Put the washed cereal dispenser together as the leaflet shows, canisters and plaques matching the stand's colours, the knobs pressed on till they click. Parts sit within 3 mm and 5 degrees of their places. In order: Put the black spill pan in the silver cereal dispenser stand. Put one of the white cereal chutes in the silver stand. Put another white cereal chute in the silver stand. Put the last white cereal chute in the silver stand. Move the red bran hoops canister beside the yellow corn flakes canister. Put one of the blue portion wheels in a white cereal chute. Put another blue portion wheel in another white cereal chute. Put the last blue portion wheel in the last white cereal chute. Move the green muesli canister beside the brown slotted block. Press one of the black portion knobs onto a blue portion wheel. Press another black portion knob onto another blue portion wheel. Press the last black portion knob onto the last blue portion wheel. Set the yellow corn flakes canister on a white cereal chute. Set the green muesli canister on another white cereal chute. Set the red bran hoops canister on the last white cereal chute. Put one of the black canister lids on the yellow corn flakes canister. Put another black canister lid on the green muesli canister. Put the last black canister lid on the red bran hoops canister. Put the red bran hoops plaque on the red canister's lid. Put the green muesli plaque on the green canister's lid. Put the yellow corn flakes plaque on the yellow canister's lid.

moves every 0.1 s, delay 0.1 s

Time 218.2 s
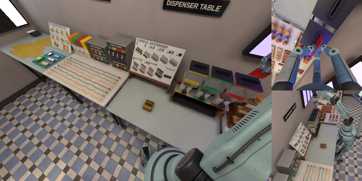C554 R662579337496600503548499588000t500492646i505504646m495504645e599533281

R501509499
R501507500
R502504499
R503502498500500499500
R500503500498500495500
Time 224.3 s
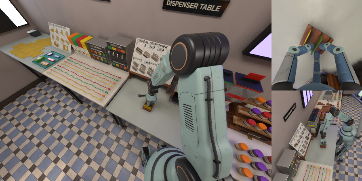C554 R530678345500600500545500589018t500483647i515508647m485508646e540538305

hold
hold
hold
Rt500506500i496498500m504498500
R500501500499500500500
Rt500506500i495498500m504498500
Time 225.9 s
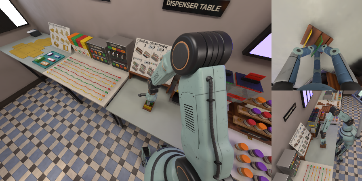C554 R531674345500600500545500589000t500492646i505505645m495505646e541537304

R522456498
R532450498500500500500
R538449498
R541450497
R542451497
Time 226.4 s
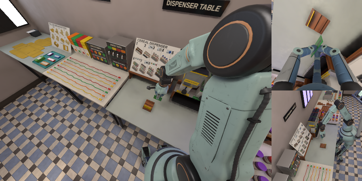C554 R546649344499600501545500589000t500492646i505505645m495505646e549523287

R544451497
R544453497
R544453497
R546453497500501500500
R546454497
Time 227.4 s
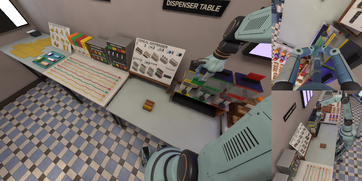C554 R596596340499600501546500589000t500492646i505505645m495505646e559512264

R552459505
R550466509
R550472513
R546484520
R539496525500501500500
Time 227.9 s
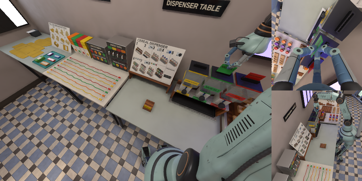C554 R623577344500600500546500589000t500492646i505505645m495505646e571517273

R527505523
R515508516
R506506509
hold
R500501501500500499500
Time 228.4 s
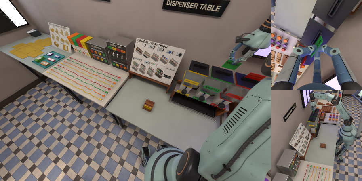C554 R634578353499600500547500588000t500492646i505505645m495505646e582526284

hold
hold
R498503499498500496500
R497506498497500492500
R496507499497500492500
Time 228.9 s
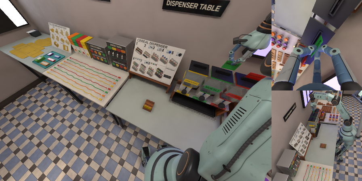C554 R633579353504600498547500588000t500492646i505505645m495505646e581525284

R497508500497500495500
R499508501
R500507501
R498505501
R496503502
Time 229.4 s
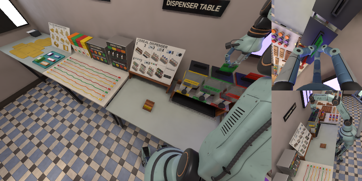C554 R632583353510599495547500588000t500492646i505505645m495505646e578524284

R499502501503500504500
R503504498505500508500
R506507497504500508500
R504508498502500505500
R501505499501500502500
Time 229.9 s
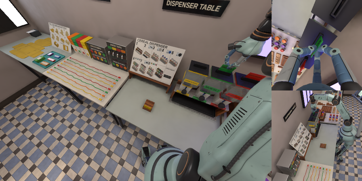C554 R633586353501600500547499588000t500492646i505505645m495505646e580524283

hold
hold
hold
Rt500524484i473483476m527483475
R500499500t500509495i490493493m510493493
R500498500t500499500i501500500m499500500
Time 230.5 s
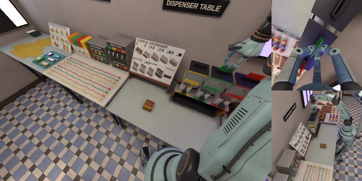C554 R633587352500600501547499588000t500492646i505505645m495505646e580524283

Rt500497500i503501500m498501500
Rt500496500i504502500m496502500
Rt500493500i506502501m493503500
Rt500494500i506502501
Rt500497500
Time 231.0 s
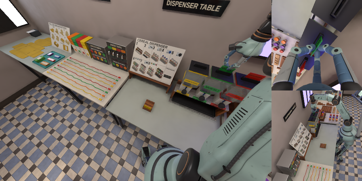C554 R633586352500600501547499588009t500486647i510507645m491507646e580524283

hold
R500494500i502500500m498500500
R500487500
R492483499
R480481498
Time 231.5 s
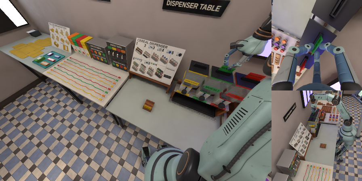C554 R633584352500600501547499588018t500483647i514508646m486509646e581524283

R464492495
R451509493
R444521492
R443526492
R444529492
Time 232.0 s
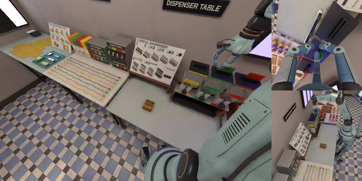C554 R612584350500600501547499588018t500483647i515508646m485509646e568517274

R444531492
R445531492
R446532492
R447533492500499501500
R446534492
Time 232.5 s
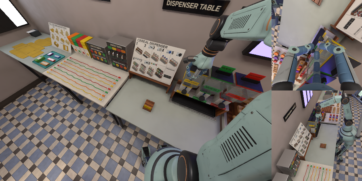C554 R581601345501600501547499588018t500483647i515508646m485509646e557512266

R448536493
R449538493
R450541493
R453543494
R456546494500499501500
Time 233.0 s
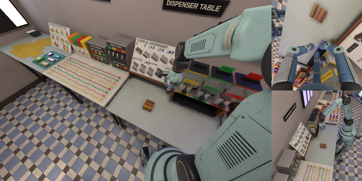C554 R553622341500600501546499589018t500483647i515508646m485509646e552513267

R459548495
R464552495
R469556496
R477556498500500500500
R485553499
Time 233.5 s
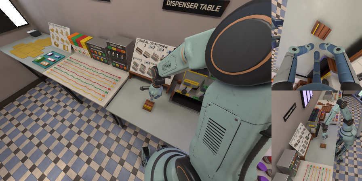C554 R531649338500600500546500589018t500483647i515508646m485509646e545520283

R492542500500500501500
R497528500
R499514500
hold
hold
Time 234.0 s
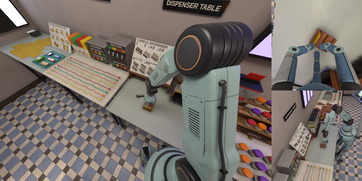C554 R526669338500600500546500589018t500483647i515508646m485509646e539531297

hold
R501505499
R501511499
R500516499
R500518500
